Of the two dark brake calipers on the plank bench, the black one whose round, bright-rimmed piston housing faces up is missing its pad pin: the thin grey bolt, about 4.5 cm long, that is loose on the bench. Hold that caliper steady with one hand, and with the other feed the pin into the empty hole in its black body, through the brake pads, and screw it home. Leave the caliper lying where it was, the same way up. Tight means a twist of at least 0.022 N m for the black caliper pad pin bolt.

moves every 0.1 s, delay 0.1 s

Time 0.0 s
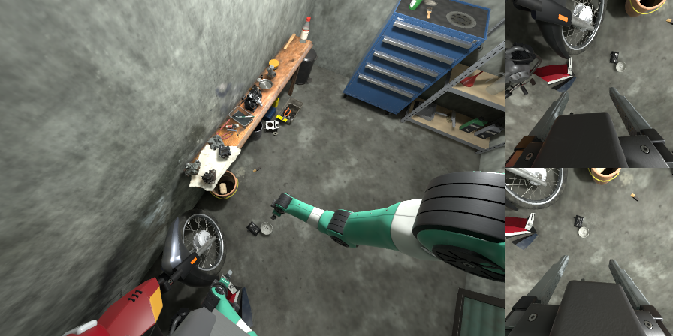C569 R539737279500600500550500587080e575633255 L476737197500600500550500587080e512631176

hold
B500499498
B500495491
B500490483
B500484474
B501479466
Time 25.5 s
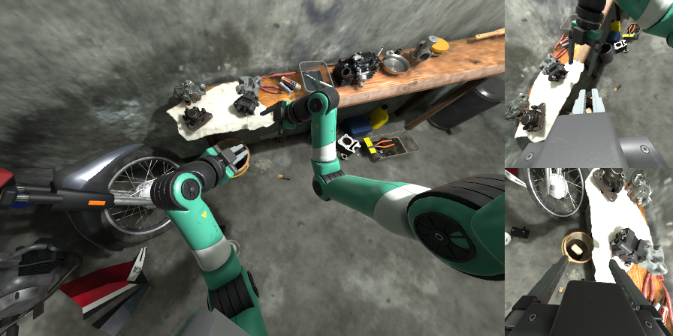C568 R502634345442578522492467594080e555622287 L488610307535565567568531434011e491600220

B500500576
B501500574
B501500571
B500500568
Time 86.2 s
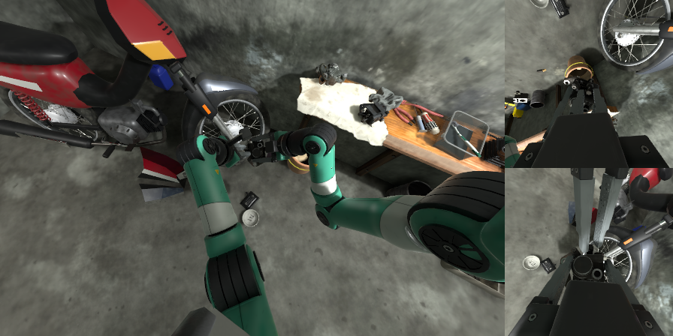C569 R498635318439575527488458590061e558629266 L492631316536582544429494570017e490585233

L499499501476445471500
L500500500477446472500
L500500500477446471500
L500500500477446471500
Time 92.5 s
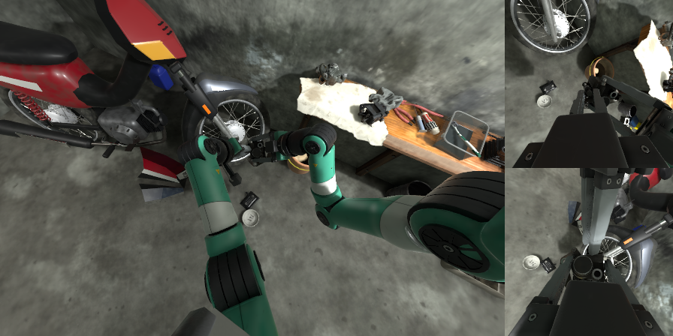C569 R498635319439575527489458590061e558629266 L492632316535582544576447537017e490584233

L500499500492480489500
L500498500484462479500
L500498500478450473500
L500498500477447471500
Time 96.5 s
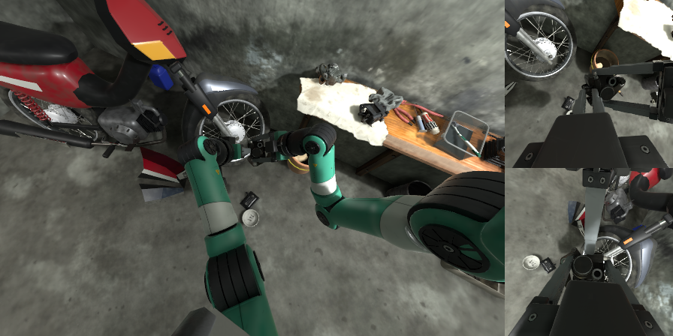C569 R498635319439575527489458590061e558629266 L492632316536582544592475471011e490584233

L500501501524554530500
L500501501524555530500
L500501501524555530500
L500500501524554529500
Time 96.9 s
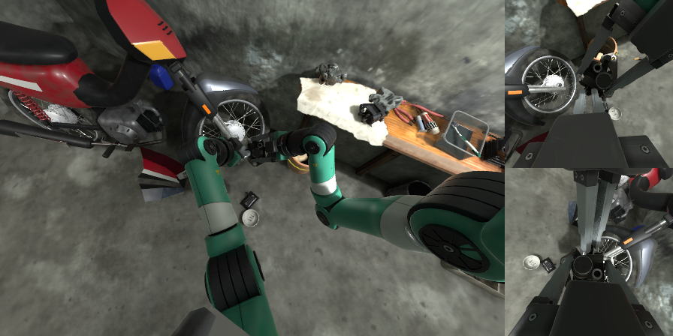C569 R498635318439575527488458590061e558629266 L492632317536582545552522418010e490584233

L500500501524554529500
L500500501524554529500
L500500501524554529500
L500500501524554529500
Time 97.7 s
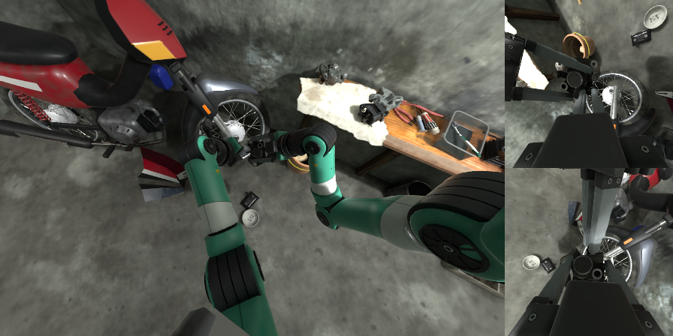C569 R498635318439575527488458590061e558629266 L492632317536582544418550474010e490584233

L500501501524554529500
L500501500524554529500
L500501500524554529500
L500501500524554529500
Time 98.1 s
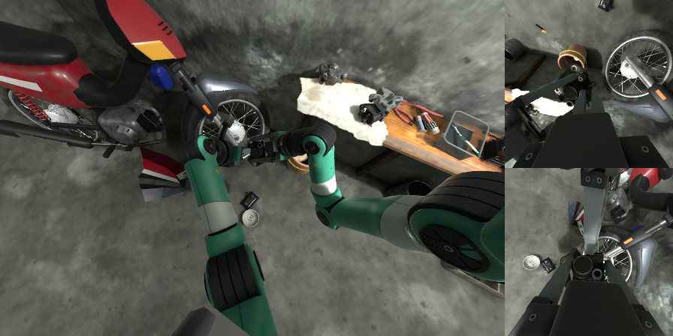C569 R498635318439575527488458590061e558629266 L492632317536582545412513546010e490585233

L500501500524554529500
L500501500523554530500
L500501501523553530500
L499501501524553529500
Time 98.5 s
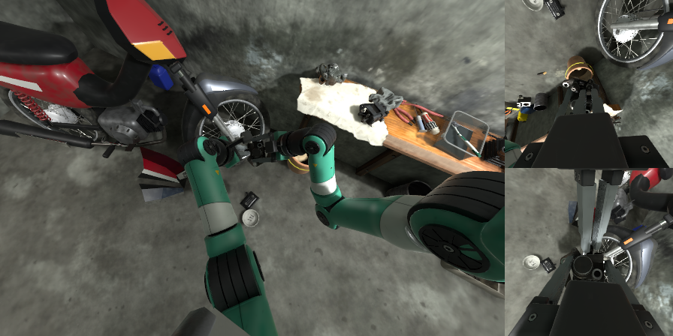C569 R498635318439575527488458590061e558629266 L492632317536582545465467588010e491585233

L499501501524554529500
L499500500524554529500
L499500501524554530500
L500500501522550528500
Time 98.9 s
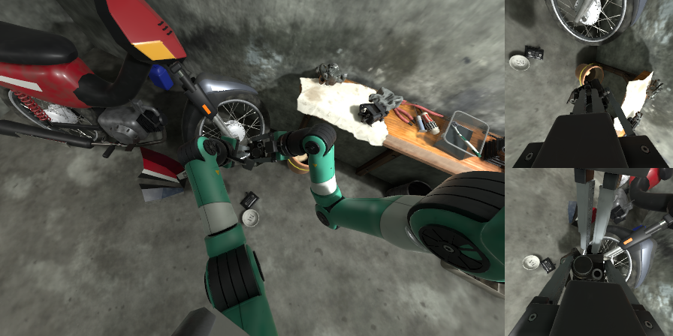C569 R498635318439575527488458590061e558629266 L492632317536582545541443571010e490585233

L500501501515535519500
L500501501507517509500
hold
hold
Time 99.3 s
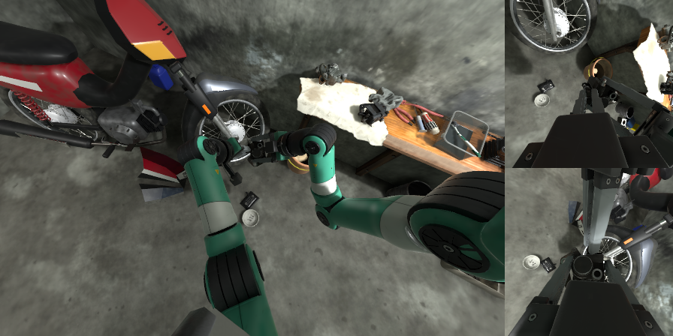C569 R498635318439575527488458590061e558629266 L492632317536582545575446538010e490584233

hold
L501501500500500500507
hold
hold
L501501501500499500500
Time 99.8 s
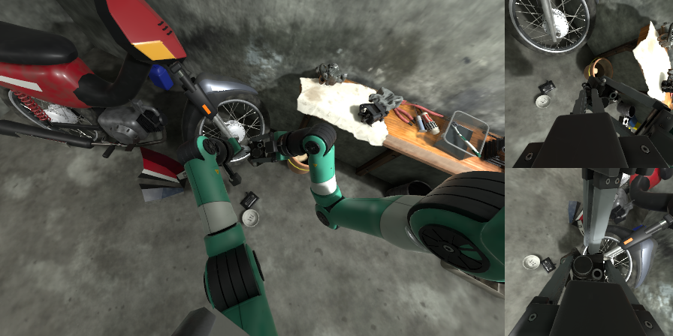C569 R498635319439575527488458590061e558629266 L492632317536582544576447538016e490584233

L502499501499496498500
L502499501491480489500
L502498500483463479500
L501498500478450473500
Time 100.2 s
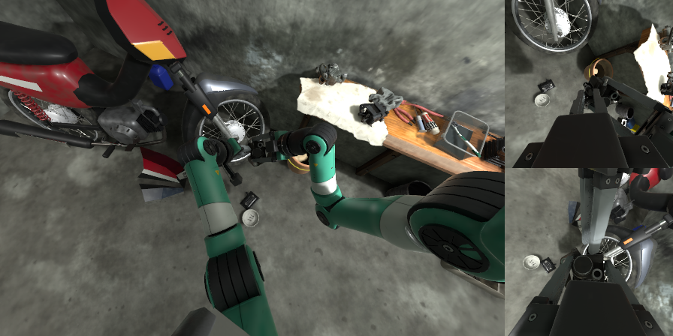C569 R498635319439575527489458590061e558629266 L492632316536582544565444551017e490584233

L500498500476446471500
L500499499476445471500
L500499500476446471500
L500499500476446471500
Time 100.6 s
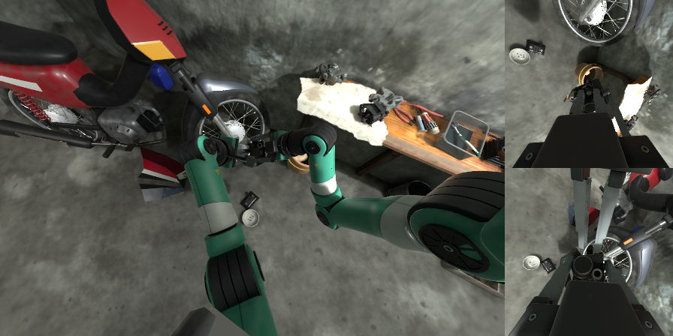C569 R498635318439575527488458590061e558629266 L492631316536582544495454589017e490585233

L500499501476446471500
L500500501476446471500
L500500501476446471500
L500500500476446471500
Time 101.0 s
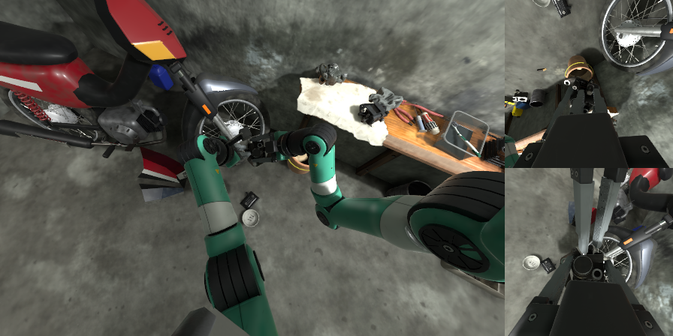C569 R498635318439575527488458590061e558629266 L492631316536582544428495569017e490584233

L500499501476445472500
L500499501476445472500
L500500501476446472500
L500500501477446471500
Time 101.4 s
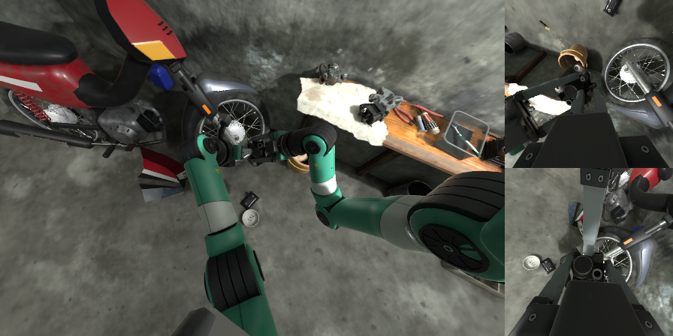C569 R498635318439575527488458590061e558629266 L492631316536583543407534512017e490584233

L500500501477446471500
L500500500476445472500
L500500500476446472500
L500500501476446472500
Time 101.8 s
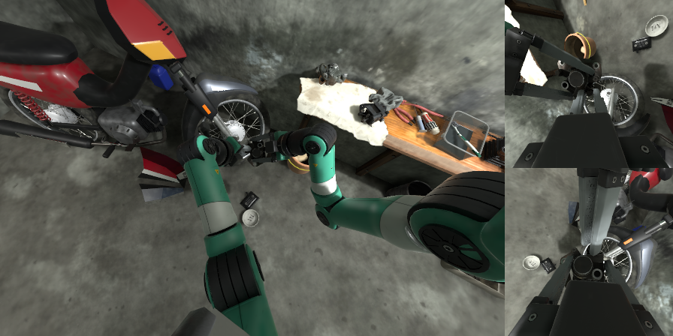C569 R498635318439575527488458590061e558629266 L492631316536582544449557435017e490584233

L500500501476446471500
L500499501476445471500
L499500500476445471500
L500501501476446472500
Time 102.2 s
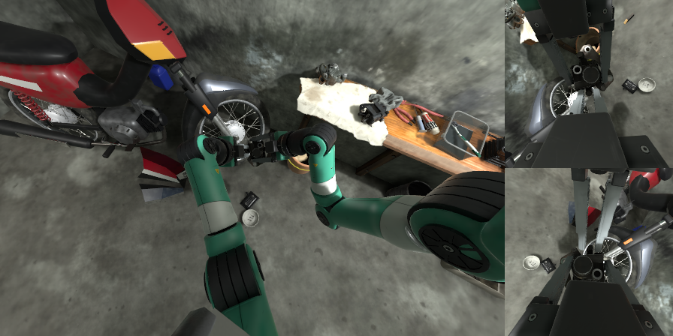C569 R498635318439575527488458590061e558629266 L492631316536582544525537410017e490584233

L500502501476446472500
L500502502476446472500
L500502502477446471500
L501501501477446471500
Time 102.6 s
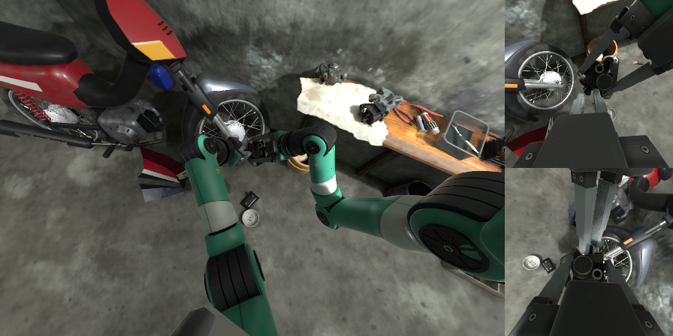C569 R498635319439575527488458590061e558629266 L492632316536583544583493445017e490584233

R500498500 L501501501478449473497
L500501501484465482500
L500500502492483491500
L500500502498495497497
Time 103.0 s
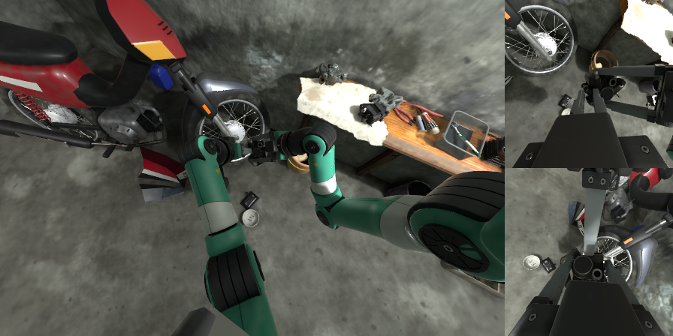C569 R498635319439575527489458590061e558629266 L492632316536582543591459501014e490583233

L500501501
L500501500500500500497
hold
hold
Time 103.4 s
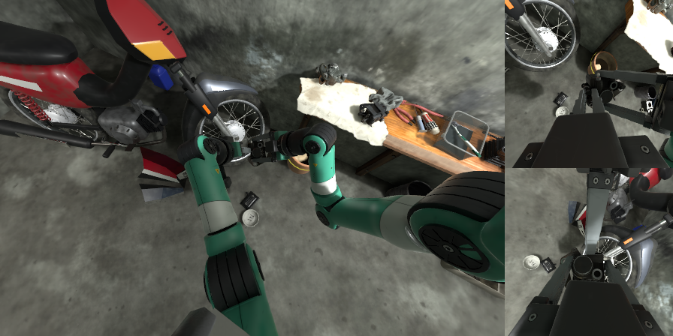C569 R498635319439575527488458590061e558629266 L492632316536582544591458504010e490583233

L500501501502503502500
L500501501509519511500
L500501501517537520500
L500501501522550526500
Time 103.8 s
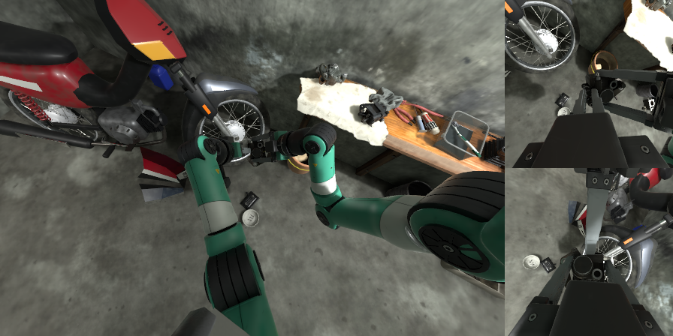C569 R498635319439575527488458590061e558629266 L492632316536582544592462496010e490584233

L500501501523554528500
L500501501524555529500
L501501501524555529500
L501501500525555529500
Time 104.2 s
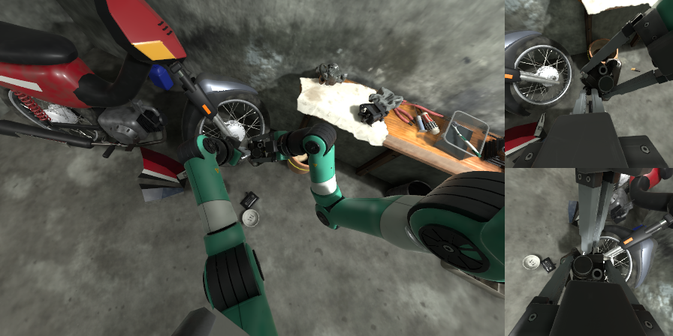C569 R498635319439575527488458590061e558629266 L492632317536582544568508427010e490583234

L501500500524554529500
L501501500524554529500
L501501501524555529500
L501501501524555529500
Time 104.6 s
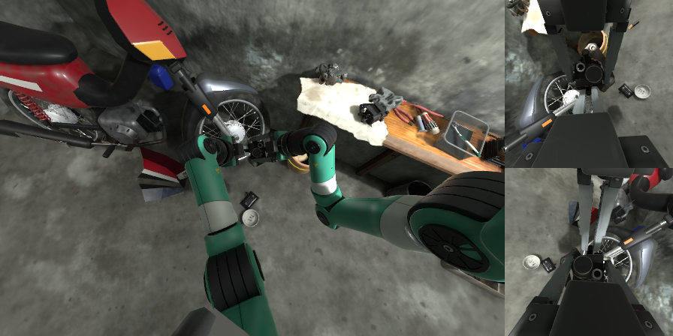C569 R498635318439575527488458590061e558629266 L492632317536582544498548412010e490584233

L501501500524555529500
L501501500524555529500
L501501499524555528500
L501501499523555528500
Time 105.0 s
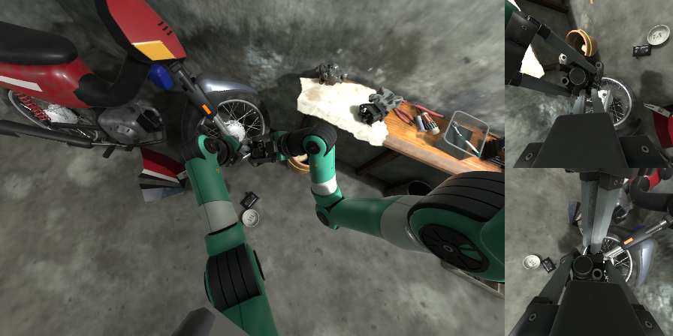C569 R498635318439575527488458590061e558629266 L492632317535582544429554455010e490584233

L501501499523554528500
L501502500523554529500
L501502499524555529500
L501503499523555529500
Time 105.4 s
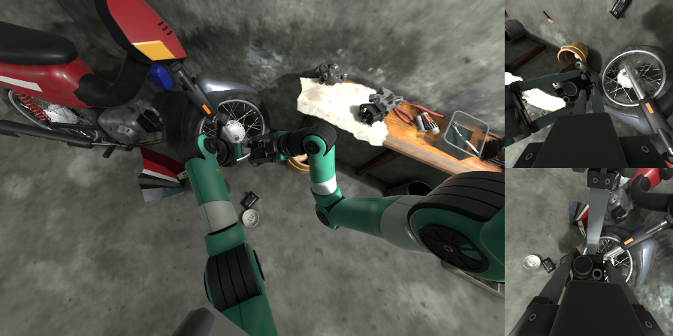C569 R498635318439575527488458590061e558629266 L492632317536582544407525528010e491584233

L500502500523555529500
L500501500523554529500
L501501501524555528500
L502501500524555528500
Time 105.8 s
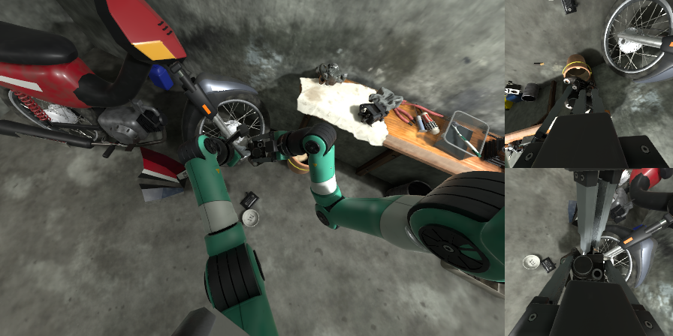C569 R498635319440575527488458590061e558629266 L492632317535583544439484578010e490584233

L502501500523555528500
L501501500523554529500
L501501500523554529500
L501501500524555529500
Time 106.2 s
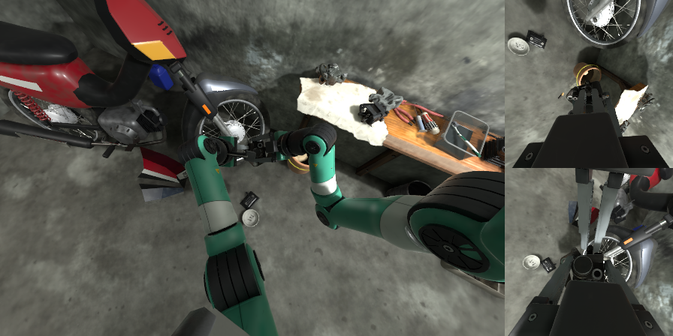C569 R498635319439575527488458590061e558629266 L492632317536582544521447582011e490584233

L501501500522552527500
L501501500515536518500
L501502500507517509500
hold
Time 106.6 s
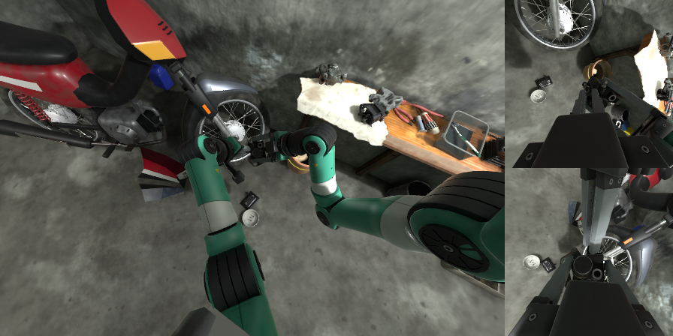C569 R498635319439575527488458590061e558629266 L492632317536582544573446541011e490584233

hold
hold
L501502500499500500506
hold
hold
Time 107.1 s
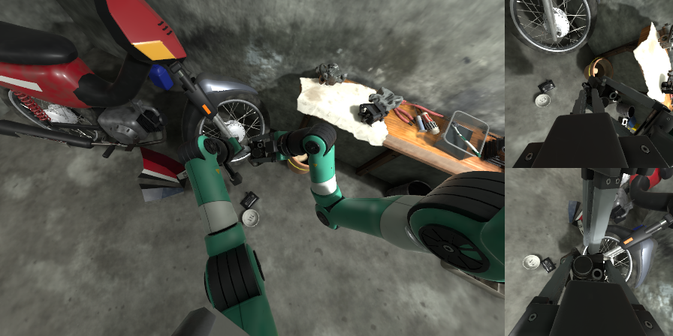C569 R498635319439575527488458590061e558629266 L492632317536582544575446539011e490584233

hold
L501501500495489494500
L501500500487471484500
L501499500479454475500
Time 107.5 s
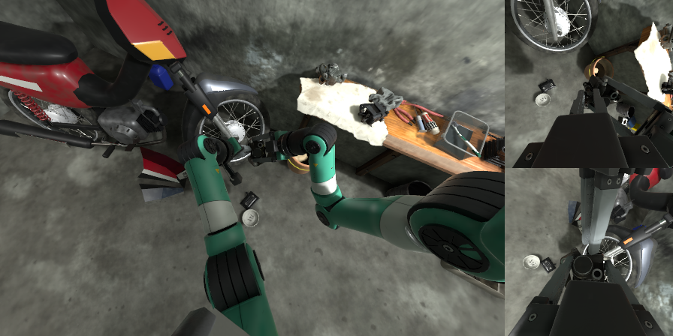C569 R498635319439575527489458590061e558629266 L492632316536582544569445547017e490584233

L501498500475446471500
L500499500474443470500
L499500501474443471500
L500500500475443471500
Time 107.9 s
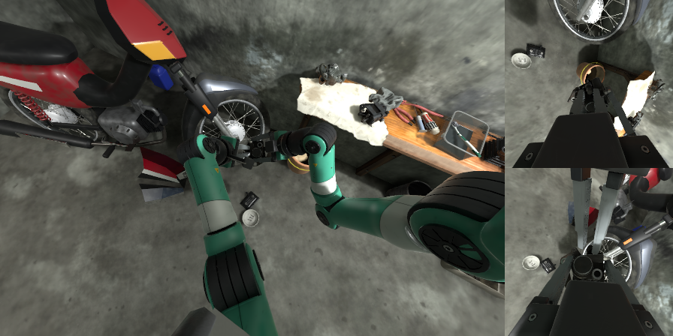C569 R498634319439574527488458590061e558629266 L493632316537583543502453588017e490583234

L500499501475444471500
L500499500475444471500
L499500501475444471500
L499500501475444472500
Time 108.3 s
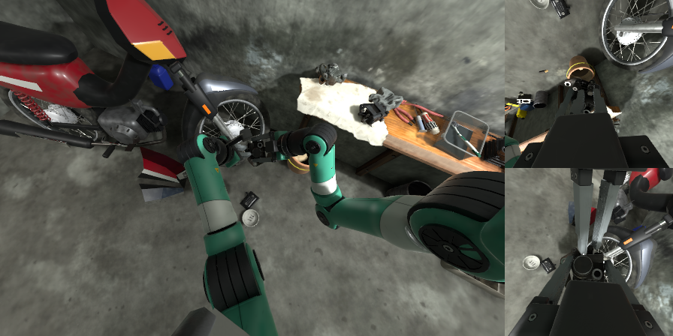C569 R498635318439575527488458590061e558629266 L493632316537583543430494571017e490583234

L500500502476444472500
L501502502476444471500
L501503502476444471500
L500503502475444471500
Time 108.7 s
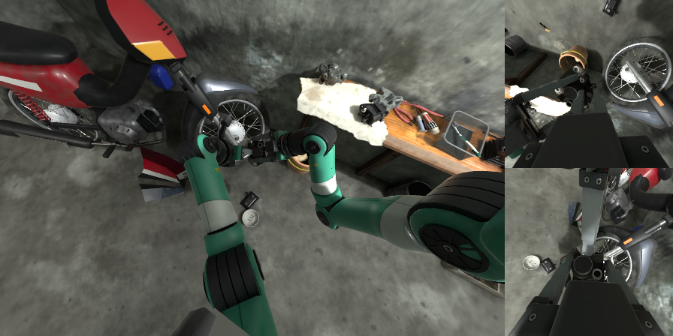C569 R498635319439575527488458590061e558629266 L492632316537582543408539505017e490583233

L500502502475444471500
L500501502480455477497
L500501502488474487500
hold
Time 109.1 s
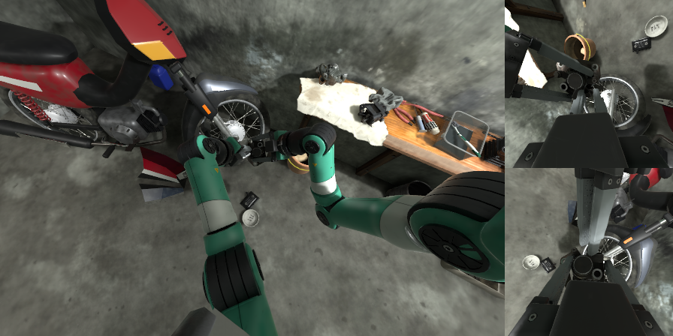C569 R498635319440575527489458590061e558629266 L493632316537582543442557441017e490582234

L499502502499497500497
hold
L499502501500499501497
hold
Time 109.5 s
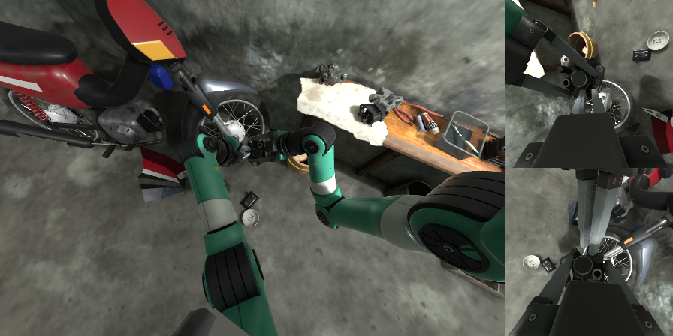C569 R498635319440575527489458590061e558629266 L493632316537582543447557437010e490582234

hold
L499502501505511506500
L499502501513529515500
L499502501520545524500
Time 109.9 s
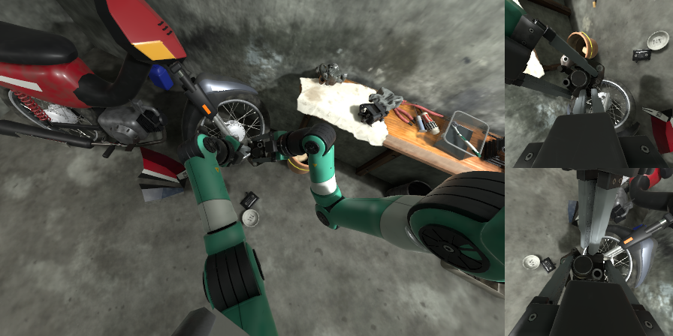C569 R498635319440575527489458590061e558629266 L493632316537582543440556443010e490582234

L499502502524553528500
L499501502526555529500
L499501502526555529500
L500501502526555528500
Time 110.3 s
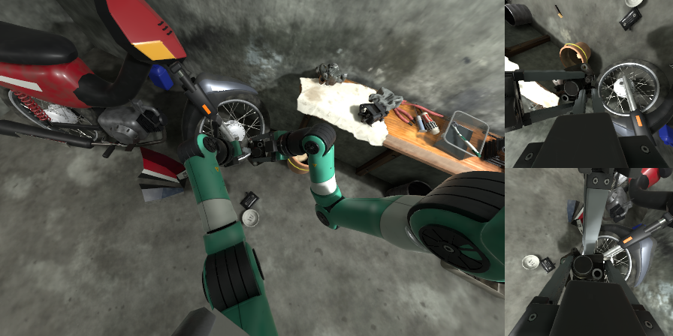C569 R498635319440575528489458590061e558629266 L492632316537583542407537509010e490583234

L501500502525555528500
L501500502525556528500
L502500502525556529500
L502500502525556528500
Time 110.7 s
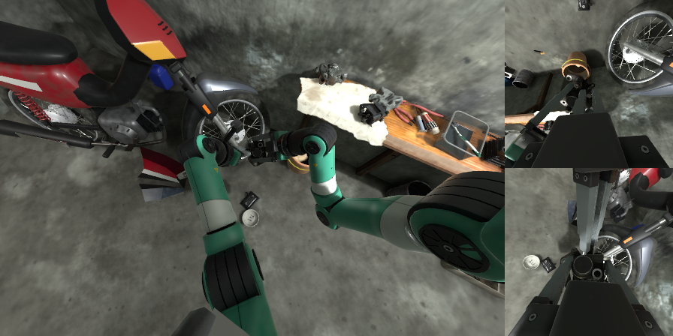C569 R498635319440575527489458590061e558629266 L492632316537583543432492573011e490582234

L503501501525556528500
L502501501525556528500
L502502500525556528500
L501502500520545523500
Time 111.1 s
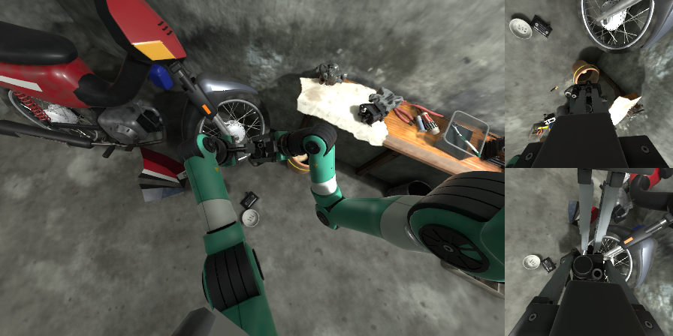C569 R498635318440575527488458590061e558629266 L492632317537582543502453588011e490582234

L501502500511527514500
hold
hold
hold
